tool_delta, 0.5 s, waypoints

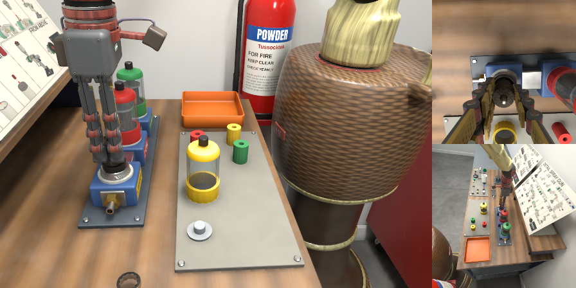R -156 273 430, -1 100 0, -8 0 100, 28. Camera 1242, 2 53 85, 100 -3 0

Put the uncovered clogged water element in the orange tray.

R497503427500500500488
